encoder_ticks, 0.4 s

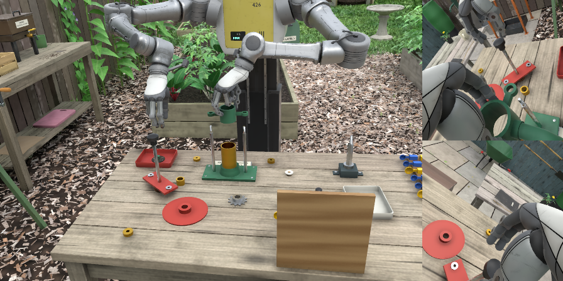R joints 79 57 -79 88 -116 56 -125, 716 -190 271, 0 1 -100, 100 5 0, 53, tips 13 17 134, 25 85 136, 7 86 135, -11 44 71. L joints 62 42 -65 119 49 -68 50, 597 3 268, -5 -2 -100, -76 65 3, 49, tips 13 -17 134, 25 -82 135, 7 -83 135, -11 -46 60. Torso joints 841. Base. Camera 1781 307 754, -86 -27 -44, -26 96 -7
2948,2699,1148,3051,723,2683,625,53,13,17,134,25,85,136,7,86,135,-11,44,71,2751,2525,1310,3400,2609,1269,2613,49,13,-17,134,25,-82,135,7,-83,135,-11,-46,60,841,0,0,2048

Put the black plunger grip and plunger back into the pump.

2928,2708,1147,2989,733,2654,585,54,13,16,134,25,86,136,7,86,135,-11,43,72,2719,2503,1291,3374,2562,1293,2609,34,16,-62,119,23,-58,129,6,-60,128,-11,-46,60,841,0,0,2048
